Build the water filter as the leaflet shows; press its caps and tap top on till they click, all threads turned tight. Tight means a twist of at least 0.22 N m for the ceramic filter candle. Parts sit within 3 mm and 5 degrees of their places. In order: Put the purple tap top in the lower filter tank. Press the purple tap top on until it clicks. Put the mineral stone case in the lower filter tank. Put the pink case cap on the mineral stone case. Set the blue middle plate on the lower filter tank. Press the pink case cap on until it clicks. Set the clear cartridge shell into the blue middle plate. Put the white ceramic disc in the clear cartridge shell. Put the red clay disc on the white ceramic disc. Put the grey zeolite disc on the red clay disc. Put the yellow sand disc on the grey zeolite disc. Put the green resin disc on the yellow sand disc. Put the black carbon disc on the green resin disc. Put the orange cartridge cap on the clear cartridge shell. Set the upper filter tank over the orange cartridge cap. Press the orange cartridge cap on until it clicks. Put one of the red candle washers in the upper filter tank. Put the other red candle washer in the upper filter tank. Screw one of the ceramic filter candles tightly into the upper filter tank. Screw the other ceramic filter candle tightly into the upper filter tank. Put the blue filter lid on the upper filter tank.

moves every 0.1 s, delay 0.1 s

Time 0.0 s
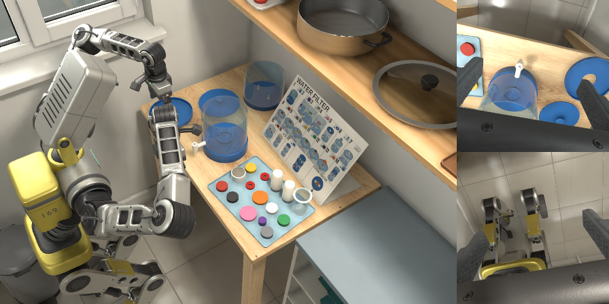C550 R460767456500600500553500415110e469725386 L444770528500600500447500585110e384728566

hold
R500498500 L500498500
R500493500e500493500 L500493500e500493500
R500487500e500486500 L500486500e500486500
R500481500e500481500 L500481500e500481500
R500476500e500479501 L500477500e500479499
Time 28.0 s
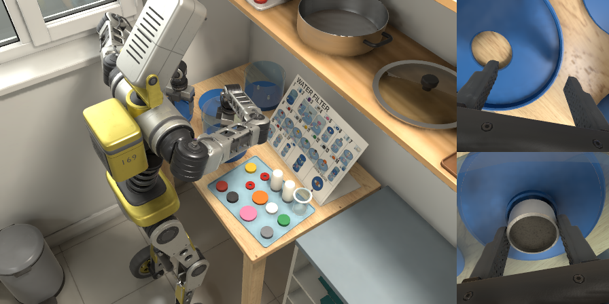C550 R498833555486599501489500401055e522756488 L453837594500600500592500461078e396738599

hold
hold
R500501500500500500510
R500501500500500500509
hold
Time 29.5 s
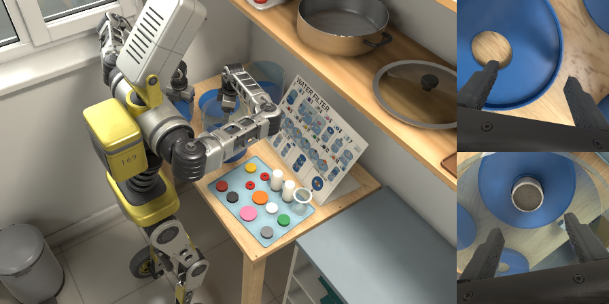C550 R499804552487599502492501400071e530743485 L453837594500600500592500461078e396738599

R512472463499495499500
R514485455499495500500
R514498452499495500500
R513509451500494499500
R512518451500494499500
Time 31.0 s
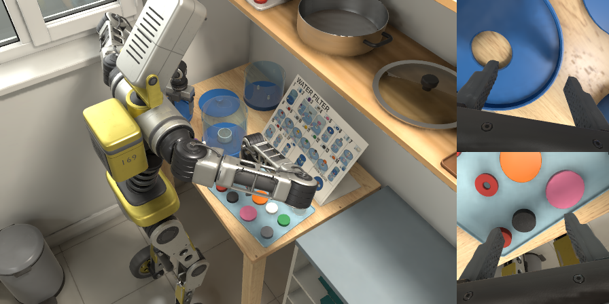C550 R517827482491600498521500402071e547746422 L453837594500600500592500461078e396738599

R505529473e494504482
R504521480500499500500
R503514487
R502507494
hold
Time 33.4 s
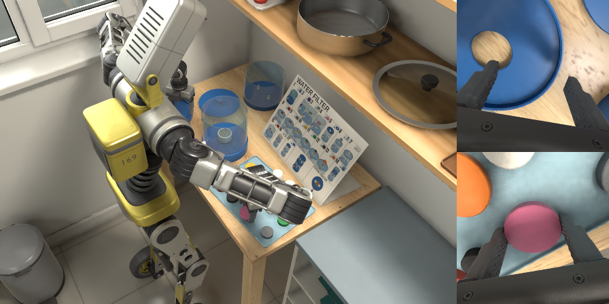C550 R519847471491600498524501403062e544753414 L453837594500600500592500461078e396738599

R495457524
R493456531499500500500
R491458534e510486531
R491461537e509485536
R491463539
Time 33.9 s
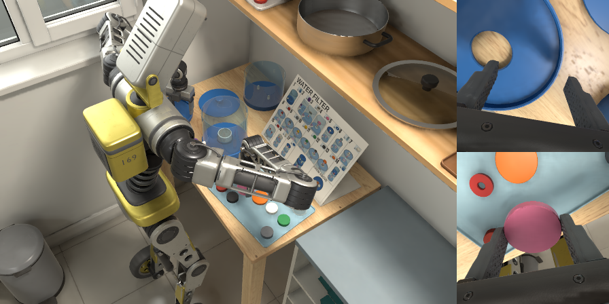C550 R516824484492600498523500403062e548745423 L453837594500600500592500461078e396738599

R490465540
R489467542
R489469544
R489472545
R488476547
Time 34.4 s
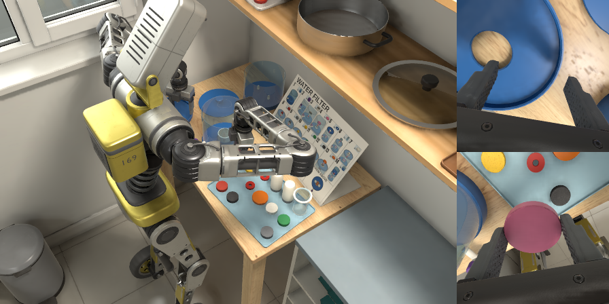C550 R510804507491600497523499403062e549739446 L453837594500600500592500461078e395738599

R487479549
R487485550
R487492551
R488503551
R489515549
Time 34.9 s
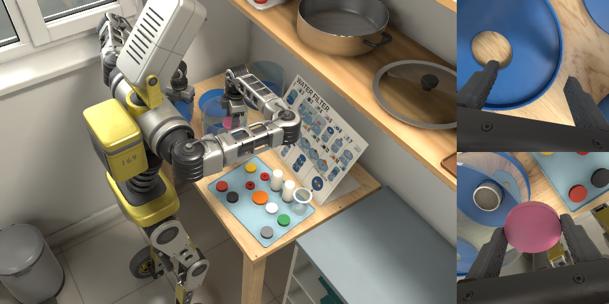C550 R503794534491600497523499403062e540735472 L453837594500600500592500461078e395738599

R492530541
R496542531
R501546519
R504544510
R504534504
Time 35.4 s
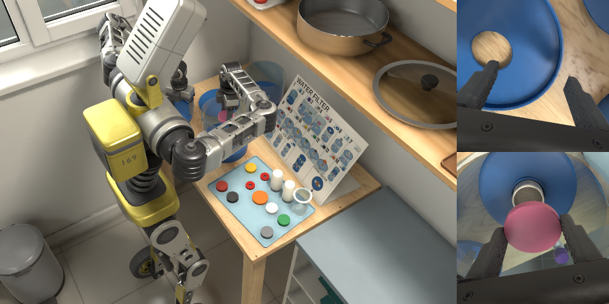C550 R499811555491600497523499403062e526744488 L453837594500600500592500461078e395738599

R503522501
R502511500
hold
hold
hold
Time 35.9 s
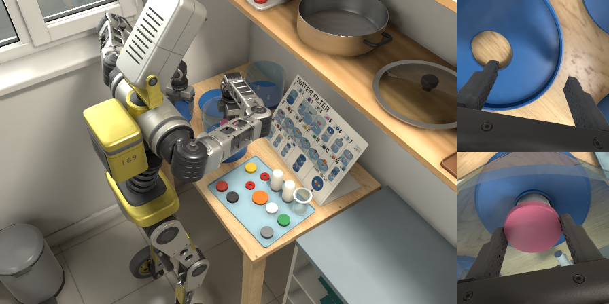C550 R501821556491600498523500403062e523750489 L453837594500600500592500461078e395738599

R495508499 L502513500e510503502
R491516498 L503525500e520506504
R493516499 L501529500e519509503
R497512499 L500525501e513510501
R498510499 L499515500
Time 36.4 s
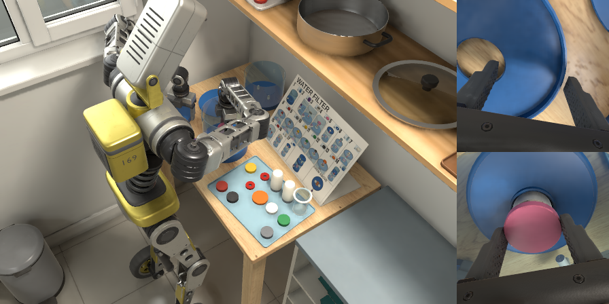C550 R498827555491600498523500403062e522753490 L453847594500600500592500461078e402741601

R499510500
R500510500
R500510500 L500500500
R500506500
hold
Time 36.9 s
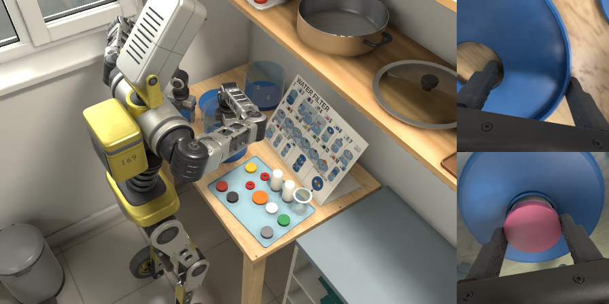C550 R498832555491600498523500403062e520755490 L453850594500600500592500461078e404743601

hold
R500501500500500500510 L500500500500501500460
R500501500500500500509 L500500500500501500460
L500500500500500500460
L500500500500500500490
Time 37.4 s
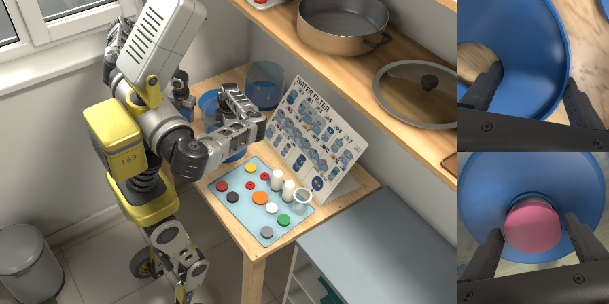C550 R498833555491600498523500403071e520756490 L453850594500600500592500461069e404743601

R498496499 L500500500500500500490
R493489498 L500500500500500500490
R493488498
hold
R499499500
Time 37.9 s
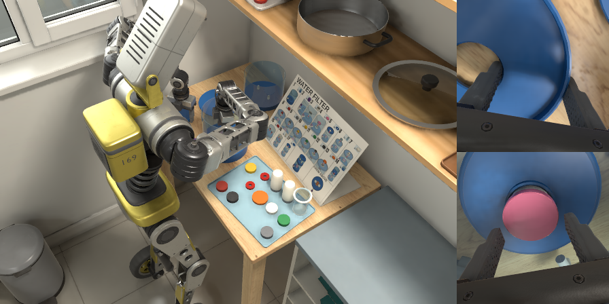C550 R495829554491600498524500403071e521754490 L453850594500600500592500461069e404743601

R500500500500500500460
R500500500500500500460
R500500500500500500460
R500500500500500500483
hold
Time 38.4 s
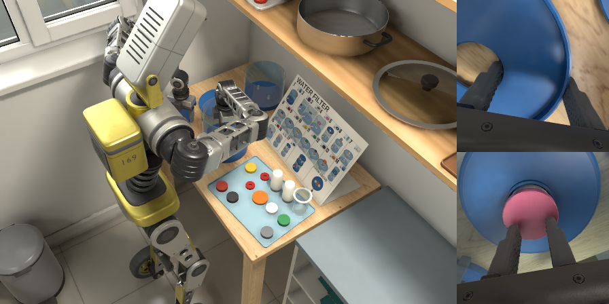C550 R495829554491600498523500403021e521754490 L453850594500600500592500461069e404743601

hold
R500501500
R500504500
R500508500
R500510500
R500513500
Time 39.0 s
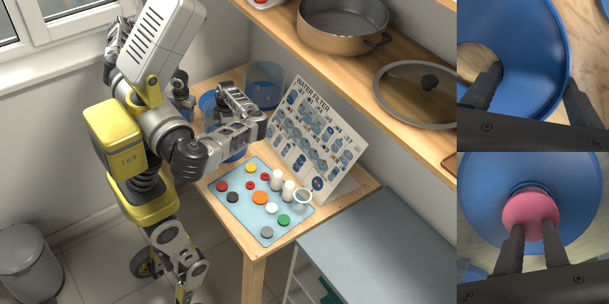C550 R495830555492600498523500403022e521754490 L453850594500600500592500461069e404743601

R499516500
R499520499
hold
R499520499
hold
hold
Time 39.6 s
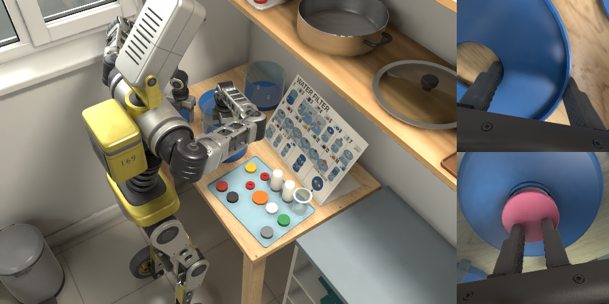C550 R495830555493600498523500403022e520755490 L453850593500600500592500461069e404743601

hold
hold
L502500503
hold
L501501502
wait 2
R500506500 L502486501
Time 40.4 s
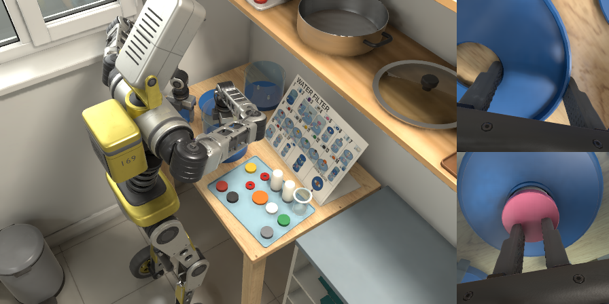C550 R495830555493600498523500403022e520755490 L453850594500600500592500461069e404743601

R500490499 L504470501
R502468499500501501500 L509457499
R503449497500501500540 L514449496
R508445493500502500500 L518448494
R513448490500503500500 L520450493
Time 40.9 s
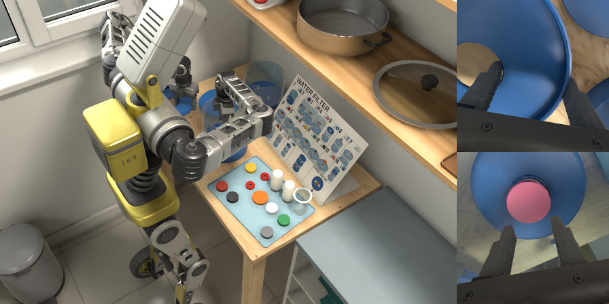C550 R496815553492600498522500402057e525748489 L458829593501600500592499461069e397737600

R519452484500504500500 L521450491
R524458478500504499500 L522451488
R530468472500504499500 L524454483
R535478466500504499500 L527459478e526484504
R537490462500505499500 L530468471e536483504
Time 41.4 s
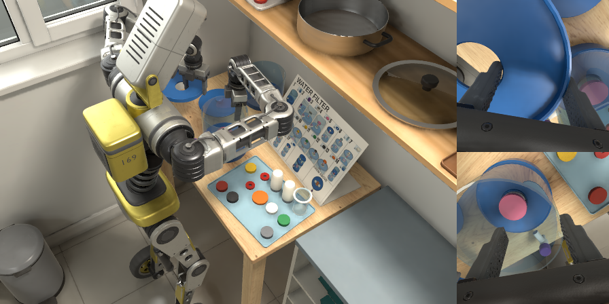C550 R510792542494600500515500401062e537734477 L470802586500600500592500461069e401731601

R536501460499505499500 L533478464
R535510459499505499500 L534490460
R534516460500505499500 L535498459
R533520460500505499500 L534503462500500500500e552498492
R532522460499505499500 L530504467e545498490
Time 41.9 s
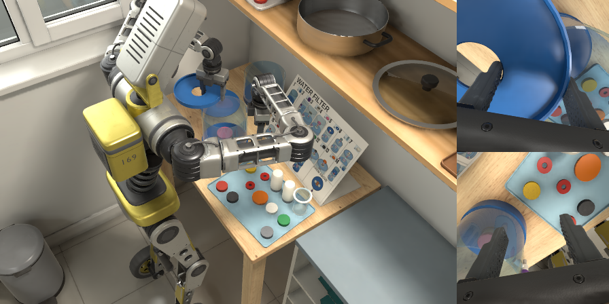C550 R529795519496600500505501400062e548733452 L489794565500600500592500461069e425725601

R532523461499505498500 L523503476e534500490
R531524462500505498500 L515502485e521500493
R531524462500505499500 L507500493
R532523461500505499500
R532521460500504499500
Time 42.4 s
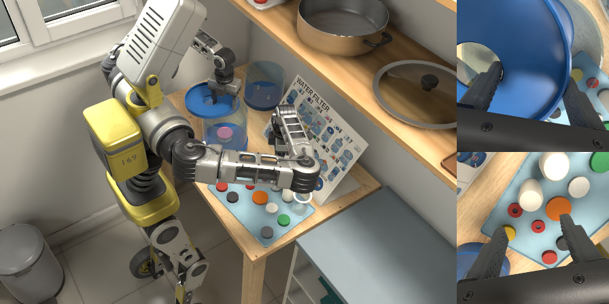C550 R547808497498600500495500400062e550738429 L498796555500600500592500461069e441725597

R532518460499504499500
R532513463499503499500
R528509467500502499500e494497478
R521505476500502499500
R514502484
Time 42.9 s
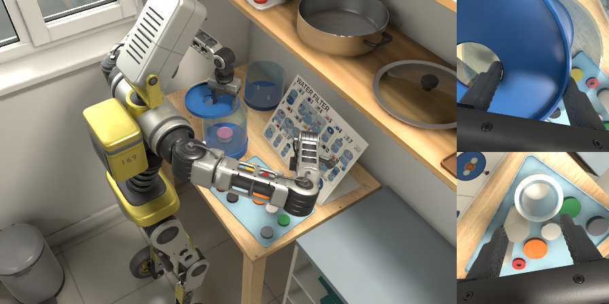C550 R564816477500600500489500401062e546739412 L498795555500600500592500461069e441725597

R506501492
hold
hold
R500500501
hold
L500500499
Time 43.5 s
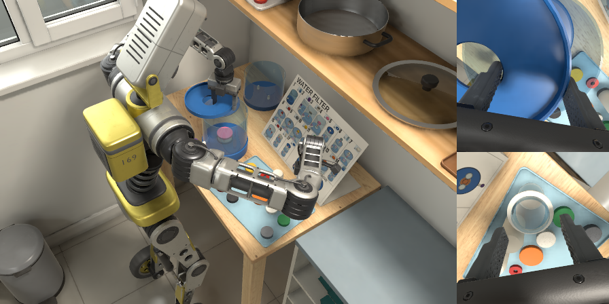C550 R566816474500600500489500401062e545739409 L498796555500600500592500461069e441725597

L499499498
hold
hold
hold
R500511501 L510501496
R500521502 L521502492
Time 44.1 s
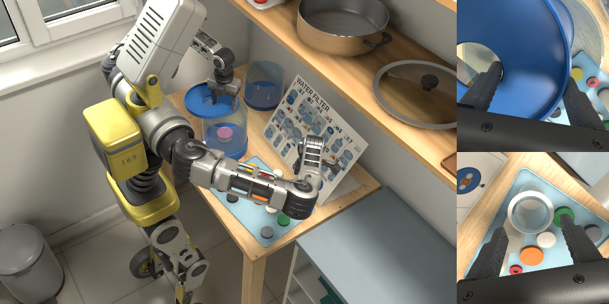C550 R566816474500600500489500401062e545739409 L498795555500600500592500461069e441725597

R501524501 L528503489
R501520501 L529504488
R500511501 L521505491
L512506496
L505508498
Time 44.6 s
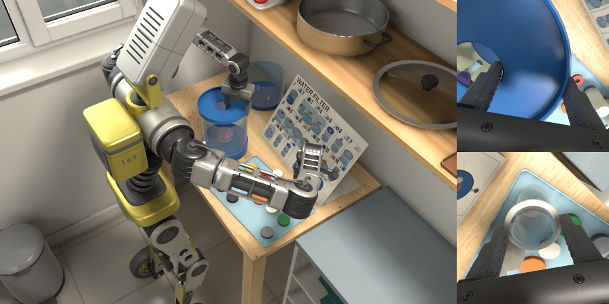C550 R566826475500600500489500401062e546743412 L511798550500600500592500461069e454727591

L501509500
L499510500
L499509500
L500506500
hold
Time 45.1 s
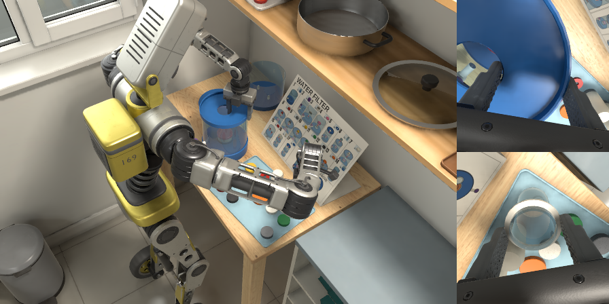C550 R566826475500600500489500401062e546743412 L512803549500600500592500461069e455730590

L500500500
hold
R500500500500500500460 L500500500500500500510
R500500499500500500460 L500500500500500500509
R500500500500500500490
